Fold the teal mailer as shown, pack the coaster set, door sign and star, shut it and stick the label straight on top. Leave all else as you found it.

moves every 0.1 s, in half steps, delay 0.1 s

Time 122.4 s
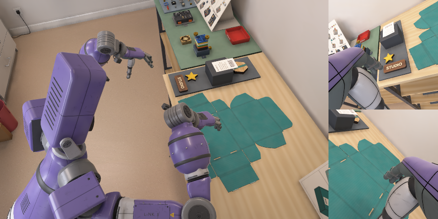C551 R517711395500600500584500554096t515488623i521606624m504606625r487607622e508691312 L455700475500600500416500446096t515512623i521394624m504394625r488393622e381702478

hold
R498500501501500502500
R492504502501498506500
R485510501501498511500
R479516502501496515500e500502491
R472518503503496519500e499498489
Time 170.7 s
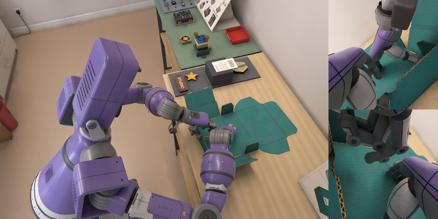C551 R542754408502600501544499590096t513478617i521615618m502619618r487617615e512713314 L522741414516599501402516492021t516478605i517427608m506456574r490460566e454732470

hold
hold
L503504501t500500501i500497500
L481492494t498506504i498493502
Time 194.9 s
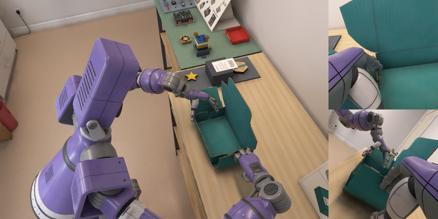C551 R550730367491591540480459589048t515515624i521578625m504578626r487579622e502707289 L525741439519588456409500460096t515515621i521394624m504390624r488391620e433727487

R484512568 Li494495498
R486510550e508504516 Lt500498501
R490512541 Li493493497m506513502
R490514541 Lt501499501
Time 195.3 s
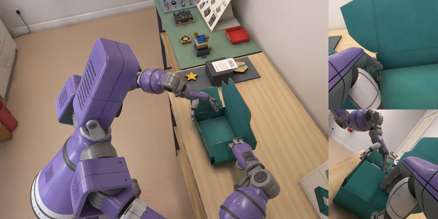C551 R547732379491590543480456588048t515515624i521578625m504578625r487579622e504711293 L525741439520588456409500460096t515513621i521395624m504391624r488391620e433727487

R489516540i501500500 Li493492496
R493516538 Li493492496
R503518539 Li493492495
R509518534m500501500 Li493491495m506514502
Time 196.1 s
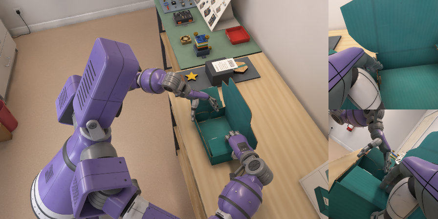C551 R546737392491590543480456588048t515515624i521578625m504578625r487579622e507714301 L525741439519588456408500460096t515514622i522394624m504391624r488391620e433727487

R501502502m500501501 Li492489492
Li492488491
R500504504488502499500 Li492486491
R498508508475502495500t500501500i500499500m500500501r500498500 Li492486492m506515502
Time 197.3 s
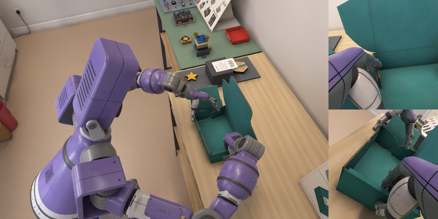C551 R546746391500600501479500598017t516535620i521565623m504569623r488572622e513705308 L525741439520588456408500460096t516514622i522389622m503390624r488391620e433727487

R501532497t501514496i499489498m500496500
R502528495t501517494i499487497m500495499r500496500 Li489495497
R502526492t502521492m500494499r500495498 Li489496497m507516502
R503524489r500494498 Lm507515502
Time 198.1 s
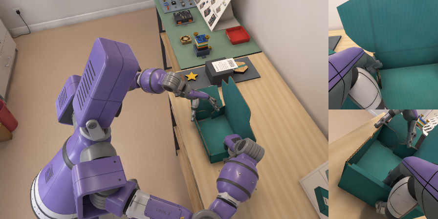C551 R546748391500600502479498598015t515536621i521565624m504566624r487566622e512707308 L525741439519588456408500460096t516516622i522390623m503393625r488391620e433727487

Li488497496m508512501
Li488496495
Li488496495m508510501
Li488495494m509510501
Li487494494m509509501
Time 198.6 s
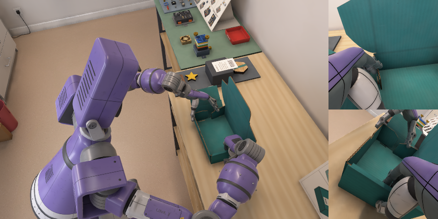C551 R546748390500600502478498598014t515537621i521565624m504567624r487566622e512707307 L525741439520588456408500460096t515514622i522391623m503394625r488391620e433727487

Lt499500500i487493493
Lm509509501
Li487493495m509509501
Lm509509501
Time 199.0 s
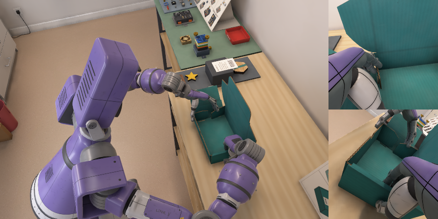C551 R546748390500600502478498598014t515537621i521565624m504566624r487566622e512707307 L525741439519588456408500460096t515514622i522391621m503393624r488391620e433727487

Lt500501500i486494496m510508501
Li486494497m510508502
R504516491 Li486495497
R503508494 Li486497498m510508502
R502502495 Li486498498
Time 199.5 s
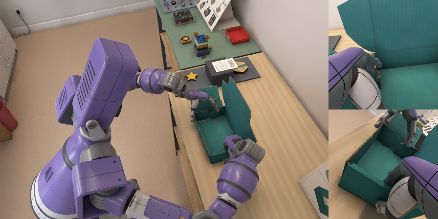C551 R546748390500600502479498598014t515537621i521565624m504566624r487566622e512707307 L525741439519588456408500460096t515515622i522390621m503392624r488391620e433727487

R501496497 Lm510507502
Rt503521491i500484495m501492498 Li485498497
R502496499 Lt501500500m511506501
Li485498497m511505501
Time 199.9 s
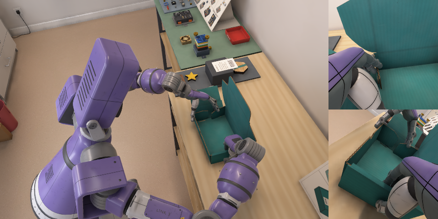C551 R546747390500600500479500598012t515537621i521563624m504565624r487565621e512706307 L525741439519588456408500460096t514515621i522391622m503393625r488391620e433727487

hold
Rt502521491i499486496m500494498
Lt501499501i485499498m511504501
hold
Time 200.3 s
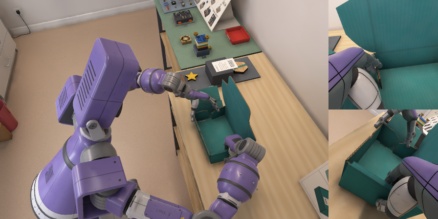C551 R546747389500600500479500598006t516540621i521560624m504561623r487562621e512706307 L525741439519588456408500460096t515515621i522391622m503393625r488391620e433727487

Rt503521491i499487496m500494499
Lm512503500
Rt503522490i500487495 Lt500498500i485500498
Lt500497501i484501498
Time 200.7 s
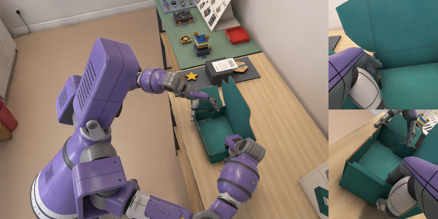C551 R546747389500600501479499598004t516540622i520559624m504560624r487562620e512706307 L525741439519588456408500460096t515516622i522390622m503393624r488391620e433727487

Rt502517493i500489496r500500501 L499504503503508505500t500502499i484498496m513499499r500497499
Rt501513495i499492498m500496499 L497500506511520512500t500500499i484500497m513501499r500499500
Rt501511496i499493498m500497499 L498488510526528518500t500504496i484496494m513496496r500495497
Rt501509497i500494499m500498500r500499500 L500474509538532521500t500504497m514496496
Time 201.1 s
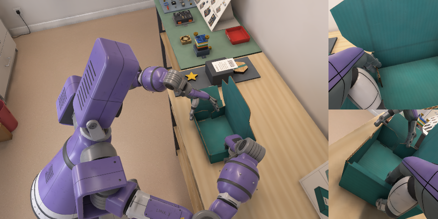C551 R546747390500600501479499598005t516540622i521559625m504560624r487562621e512706307 L524741440510591461405497469096t515516621i520388621m503390623r488389620e434725488

Rt501508497i500495498r500498500 L498452508542532514500i486497495m514496497
Rt501509497i500496499 L492434506538530503500i491500498m511498499r500501501
L488432482529524491500t500496503i500507505m503504504r500508504
L488446443519516485500t500490506i502511507m501509505r500512504e531472490
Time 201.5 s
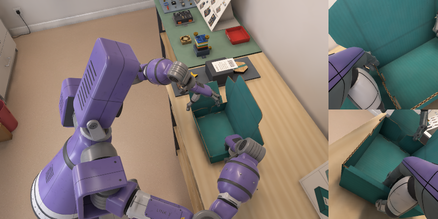C551 R547747390500600501479499598006t515538623i521559625m504560625r487561622e512706307 L523730443498599488401497489096t515520618i519384618m504387621r488386618e444715487

L489470411510510485500t500489505i502513507m500509504r500512503
Rt501510497 L492490396507506487500t500489503i500516504m501509501r500510501
Ri500499500 L493502388504504486500t501490501i500506502m501512500r500511500
R497498504500500500500t504512496i500498499m500501500 L495504387504502486500t506489503i500496499m500512500r500512500
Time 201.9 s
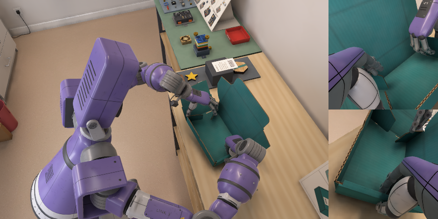C551 R547747389500600500479500598008t512534624i521555624m504560625r487563622e512706307 L521725424508600497400508496095t510511623i521400625m504401625r488402622e453712483

Rt506512496 L493506388505500488500t504496501m500512500r500512500
Rt505511497i500496499m500498500 L495506387505500488500t501496500m500505500r500505500
Rt502508498m500496499r500498499 L503514390502490492500t500491500m500505500r500505500e564500412
Rt500507498 L512524399500476496500t500489500m500504500e565482404
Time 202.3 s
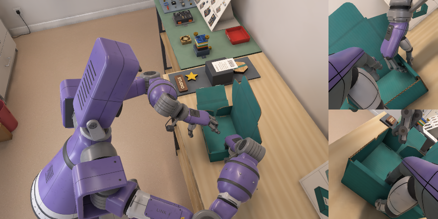C551 R547747390500600500479500598006t517539623i521559625m504560625r487560621e512706307 L520726401516599501401516496082t515501624i521394624m504413625r488414622e466714468

Rt500508497i499492497 L512530425499476498500t500499500i500502501m500501500r500496500e548472432
L507532462t500496500i500507502m500503500r500496500e522474473
L502522492500498500500t500498500i500503501m500501500r500502500e504484500
L501510502t500496500i500506500
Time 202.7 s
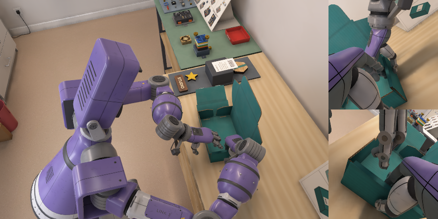C551 R547747389500600500479500598005t516538623i521558625m504558625r487559621e512706307 L522732388517598503403518484073t515495625i521397625m504416625r488412622e476709454

Lt500497500i500510500
Lt500497500i500511500r500501500
Li500511500
Li500499500
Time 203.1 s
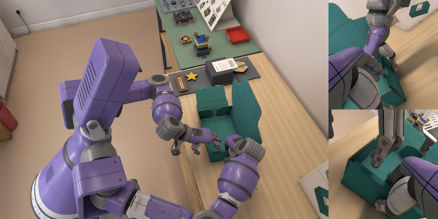C551 R547747390500600500479500598005t516538623i521558625m504558625r487559621e512706307 L522733388517598503403518484062t515490625i521409626m504417625r488417622e476709455

Rt500510497i500493498m500499500 Lt500494500i500500501m500502500
L497500499t499500500i500503500m500499500
Lt500501500i500504500m500499500
Lt500502500i500496499m500499500
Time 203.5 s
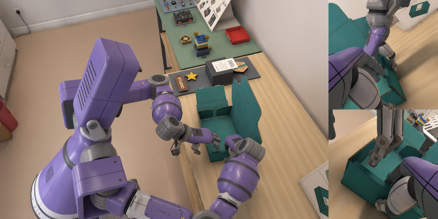C551 R547747390500600500479500598005t516539623i521559625m504559625r487559621e512706307 L522733388517598503403517484057t515487625i521413626m504417625r488417622e476709455

Lt500496500i500497500m500502500
Lt500501500i500502500m500501500
L501502502500504500500i500504500m500499500
L500510509500514500500m500499500
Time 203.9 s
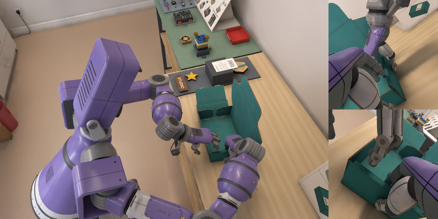C551 R547747390500600500479500598005t516539623i521559625m504559625r487559621e512706307 L522733388517598503403517484057t515487625i521412626m504418625r488417622e476709455

L500518513500518500500i500503500
L501522511500512500500t500498500i500500499m500501500
L500522504t501493500i500502500m500502500
L498520501t500501500i500502500m500499500
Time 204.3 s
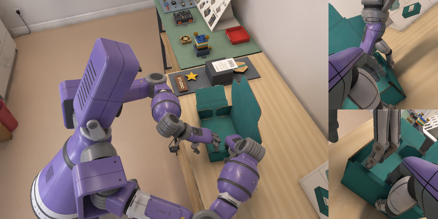C551 R547747390500600500479500598005t516539623i521559625m504559625r487559621e512706307 L522736390518598501402518494057t515488625i521415625m504418625r488417622e473711460

L498522501m500499500
L498524501t500504500i501504500
Rt500506498i500494498m500499500 L498526501
Rt500501500i500499500m500499500 L498528501i501506501
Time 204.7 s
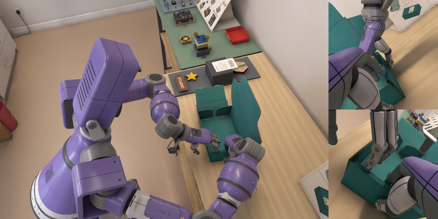C551 R546747390500600500479500598006t516539623i521559625m504559626r487559621e512706307 L522737390520598501402520493059t515489625i520414625m504417625r488417622e472712460

Rt500499500i500501500m500501500r500501500 L498532501
Rt500499500i500501500m500502500r500502500 L498536501i501507501
Rt500499500i500501500 L499538503i501508501
Rr500501500 L501540502i501510501
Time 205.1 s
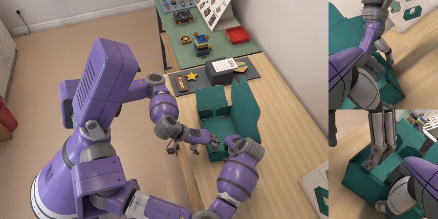C551 R546747390500600500479500598009t515537624i521561626m504561626r487560621e512706307 L521738390523597500403523493059t515489625i521412625m504417625r488417622e471713461

Rr500499500 L501542502i501511501
Rr500499500 Li501512501
Li501513501
Li501514501
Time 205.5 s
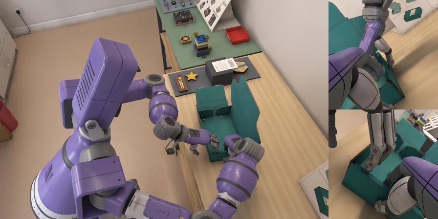C551 R546746390500600500479500598010t515536624i521561626m504561626r487560621e512706307 L521738390524597500403524493060t515489625i521412625m504417625r488417622e471714461

Li501514501
Li500515501
Rt501500499 Li500516500
Li500517500
